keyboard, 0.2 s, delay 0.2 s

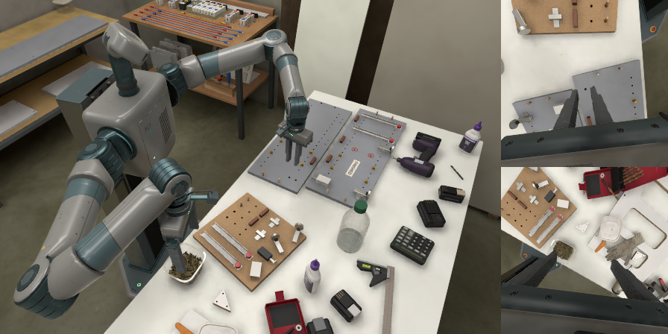R -179 806 508, 0 100 0, -13 0 -99, 122. L 151 1002 1025, 0 100 1, -79 0 61, 28. Base. Camera 1971, -1 71 70, 100 2 0

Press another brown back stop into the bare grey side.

L> a30 s37 e1
